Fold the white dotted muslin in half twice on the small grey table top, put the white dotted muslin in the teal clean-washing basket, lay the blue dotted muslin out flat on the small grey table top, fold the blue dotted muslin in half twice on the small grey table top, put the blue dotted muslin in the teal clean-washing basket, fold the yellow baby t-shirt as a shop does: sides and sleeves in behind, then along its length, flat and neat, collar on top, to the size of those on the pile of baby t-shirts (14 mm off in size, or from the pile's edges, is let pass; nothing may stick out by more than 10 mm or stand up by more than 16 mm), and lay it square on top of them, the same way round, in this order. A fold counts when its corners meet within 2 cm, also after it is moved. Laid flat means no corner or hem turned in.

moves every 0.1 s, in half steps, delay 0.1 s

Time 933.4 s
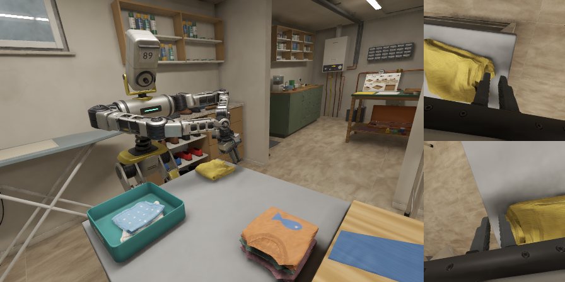C518 R525603479529595512427530439016e441547449 L508601500496597475579518559016e515532584

L500494500
hold
R500500500
hold
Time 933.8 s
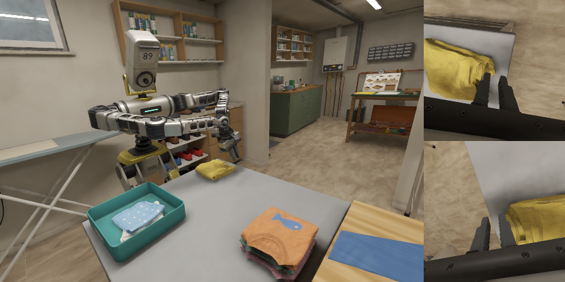C518 R525601478530595512427531439016e441547449 L508600500497597476579517559016e515531583

R498500500500500502500 L498500500
R492500494498500504500 L492502494502500498500
R485500487494500506505 L485502489504498496505
R477500477492502510500 L475500481508498496500
R473500473491502514504 L469500477510498496503
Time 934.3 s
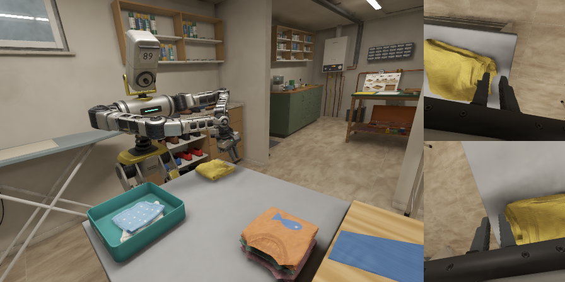C518 R523601477526596510426526438021e440546447 L506600498499598478579514560021e517530578

R469500469489502517500 L467502475510500496500
R467500469487502517504 L465504476510500494504
R465502470487502519500 L463504474510498494500
R467504469489500519500e498488496 L463506474510498494500
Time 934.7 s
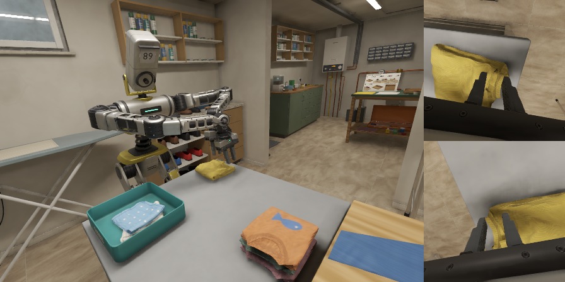C518 R515601470513599500422510438028e440545446 L497600492504599487579505562028e521528564

R473508473491500514500 L471514479510498496500
R479516481490502510500 L479524485508498498500
R490532492 L492536494
R502540502498500502500 L502540502500500500503
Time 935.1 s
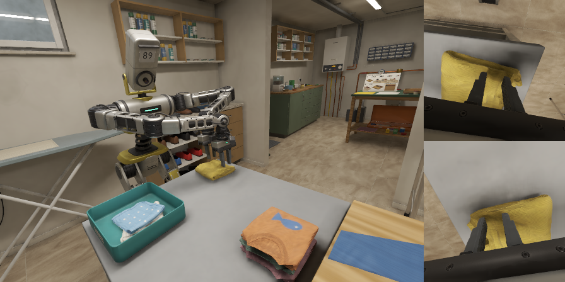C518 R511604465505600494422500438028e440545446 L493604489506599492578500563028e522529553

R506536504 L504536504
R504528504 L504528504
R504524504 L504524502500502500497
R504522504 L504522504
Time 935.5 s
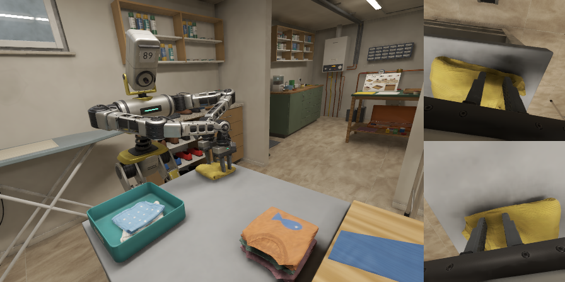C518 R512611466504600494422500438028e441548449 L494611490506599492578500563029e523532553

R502514502
L502506502
hold
hold
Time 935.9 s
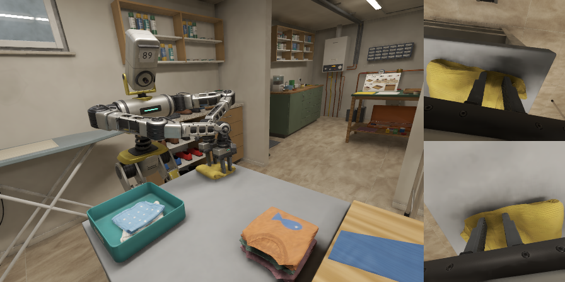C518 R512612466504600494422499438029e441548450 L494613490506599492578500562028e523533554

L502506502502498500503
hold
L502506502500500500497
hold
hold
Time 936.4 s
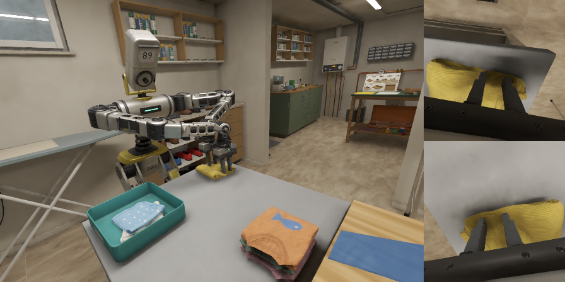C518 R512612466504600493422499438029e441548450 L494613490507599491578500562028e523533554

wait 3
L500506502502500500503
hold
hold
L502506500502500502497
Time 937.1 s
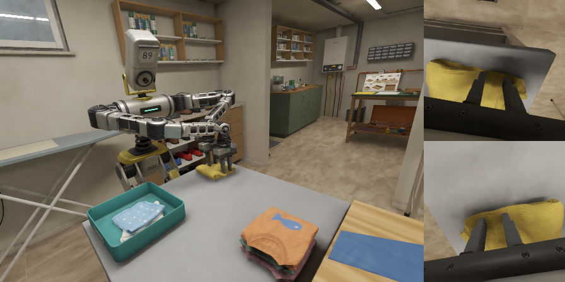C518 R512612466504600493422499438029e441548450 L494613490507599491578500562031e523533554

Le500494494
R502508502 L500500502
R502488502 L500480502
R502466502 L502460500
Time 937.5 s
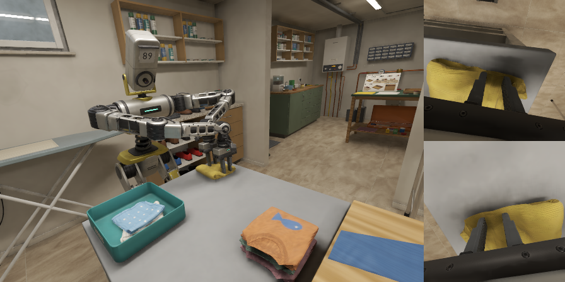C518 R512612466504600493422499438029e441548450 L494612490506599492578500562028e523531554

R502450500 L502446500
R498450498 L498448500
R492470490502500500500e495478476 L488470493500500500503
R481490483504500502500 L479492485
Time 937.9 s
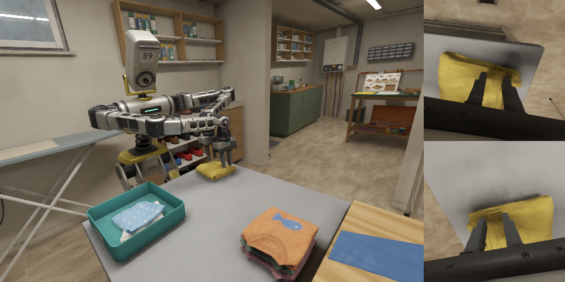C518 R511602466504600494422500438028e440543446 L493602489506599492578500562030e522527555

R473500473504500504500 L471502477
R467502469504500504500 L465502474
R462500466504500504500 L459500470
R462502464504500504500 L457500468
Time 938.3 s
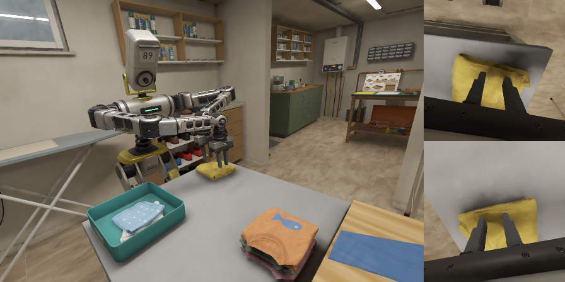C518 R506602460502600497422500438028e436544436 L487602485506599492578500562031e522527545

R465506468504500504500 L461506472e491496442
R471514473504500504500 L467514477
R483530485 L481532487
R494542494 L494544496
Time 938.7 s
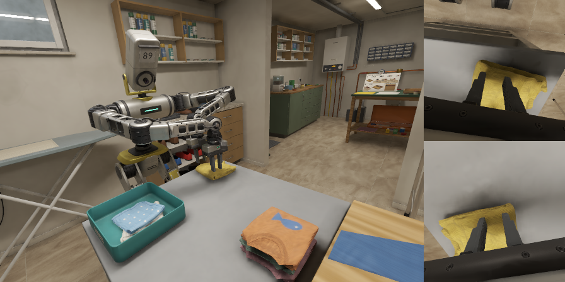C518 R499604454500600500422500438028e431546429 L479604479507599492578500562031e521528535

R500540500 L502540500
R502528500 L500528500
R500524500 L500524500500500500497
R500522500 L500522500
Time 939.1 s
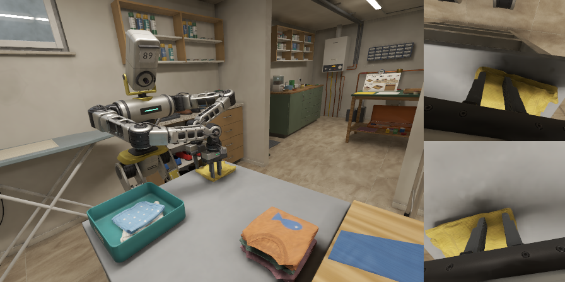C518 R498611454500600500422500438028e431550430 L479611479507599492578500562030e521532534

L500514500
R498510500500500500503
R498512500500500500503
hold
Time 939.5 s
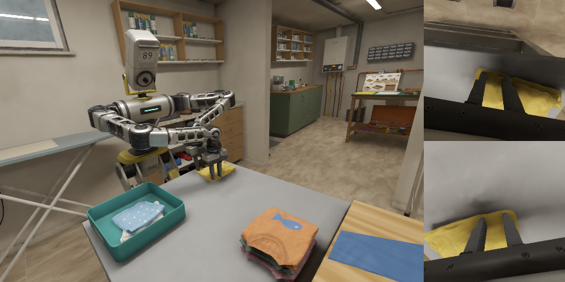C518 R498612454501600500422500438031e431550430 L479613479507599492578500563028e521533533

R500510500 L500508502500500500503
hold
L500508502502500502500
hold
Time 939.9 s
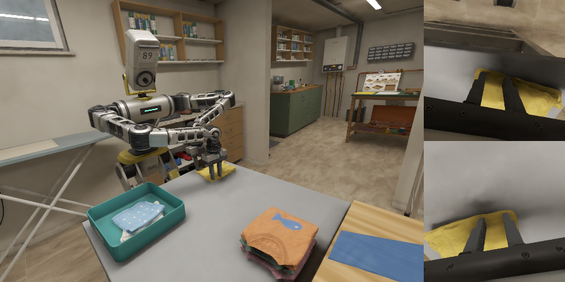C518 R498612454501600500422501438031e431550430 L479613479507599491578500563030e521533534

hold
hold
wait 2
R498500500 L500496504
R498488500 L500484506500500500500
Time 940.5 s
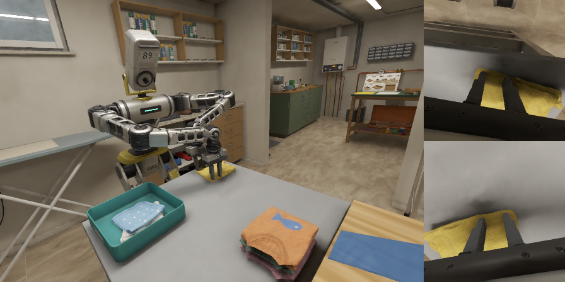C518 R498612454501600500422500438031e431550429 L479612479507599492578500563030e521533534

R498474498500500502497 L500472506
R498460498e502474494 L500460506498500498497
R498454498e498468490 L502454508498500496500
R498456498 L502454508
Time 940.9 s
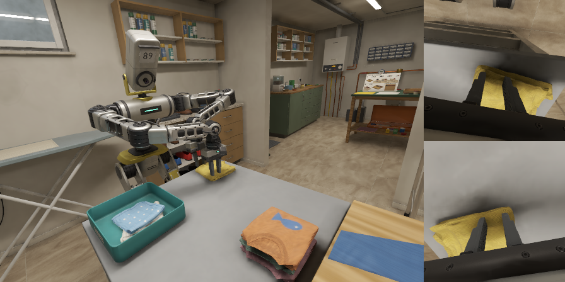C518 R498605454500600500422500437028e431546428 L479605481508599490578500563028e521528537

R498464498 L502462506
R498472500 L500472504498500500500
R500486500500500500503 L500486504e496486504
R500496500 L500496502
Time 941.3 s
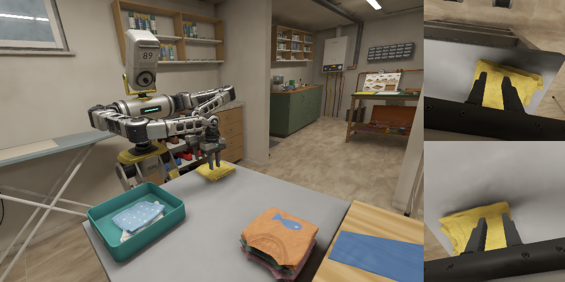C518 R497599453500600500422500438031e430543427 L479598482508599489578500563028e521525539

L500500500500500500503
hold
hold
hold
R498500500500508500500 L502498506500506500500
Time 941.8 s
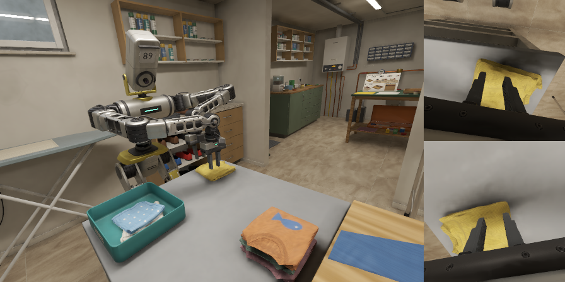C518 R497599453500600500422500438031e430543427 L479598482508599489578500563031e521524539

R494500500500516500500 L505494514500512500500
R490502502500524500500 L507492524500518500503
R488502503500530500500 L511490528500522500504
R488502503500534500500 L513488531502524500500
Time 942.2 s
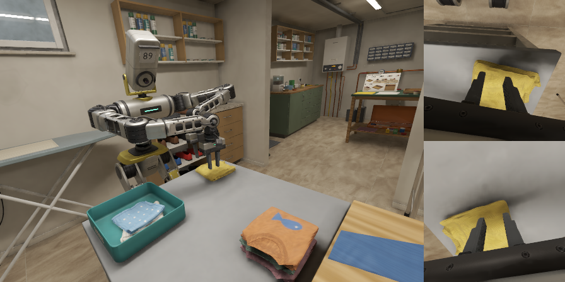C518 R496599454500600500414500449031e429543426 L481597485507599488584500554035e522524546

R486502503500536500503 L515488531502526500500
R486502505500536500500 L517490533500528500500
R486502507500536500500 L519492531500530500504
R488502507500536500500 L521494531500530500500
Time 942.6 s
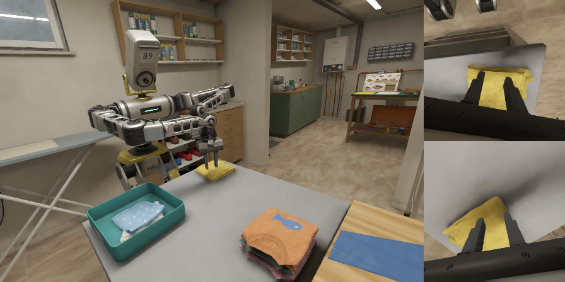C518 R493599454500600500404500473034e428545424 L484594492505599487593500536039e521524559

R488502505500536500500e496498494 L523494531500530498500
R488502507500536500500 L525496531500532498500
R488502509500536500503 L527498531502532500504
R490504510500536500500 L527500529502532500500
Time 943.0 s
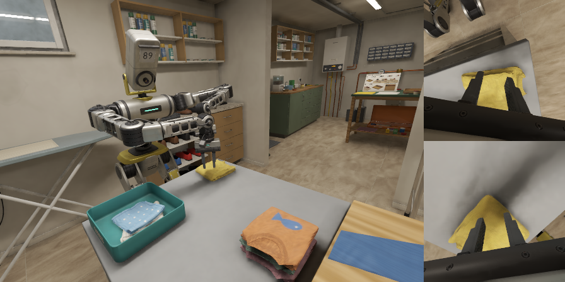C518 R491599456500600500400500500034e426545423 L489593499502599486599500514043e519526571

R490504508500536500500 L529500529500534500500
R490504508500534500500 L529502529500534500500
R490504510500534500500 L529502527500534500503
R490506510500536500500 L529500525502536500500
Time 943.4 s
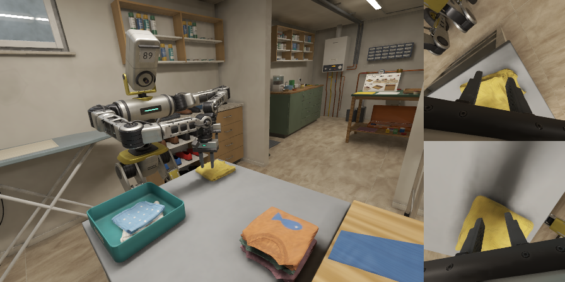C518 R489600458500600500404501526037e426547422 L496594505498599486599500489046e516529582

R490506510500536500500 L529500525502536500500
R492506508500536500500 L531502525500536498500
R492506510500534500503 L531502525500536498503
R492508510500534500500e500502500 L531502523500536500500
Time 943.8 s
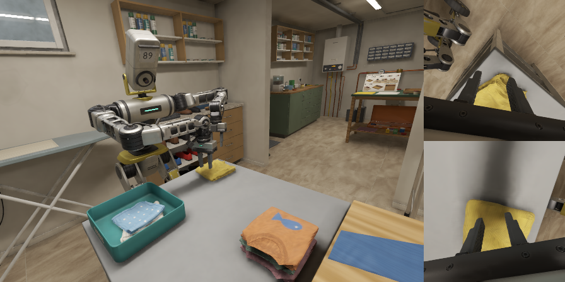C518 R487601460500600499414501551037e425548422 L502594510495599487593500463049e512531589

R492508510500534500500 L531502521500536500500
R492506510500532500500 L531502521500536500500
R492506510502530500500 L527504521502534500500
R494506506502526500500 L523504517502526500500
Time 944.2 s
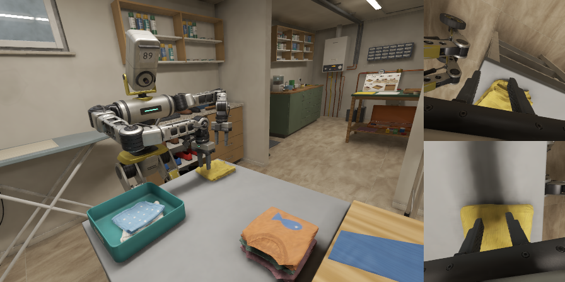C518 R485603462500600499429501571040e425550422 L509594515491599489580500440049e510532593

R496508504500518500500 L519502511500520500500
R498516504500510500500 L510500506
R500526502
R500532500
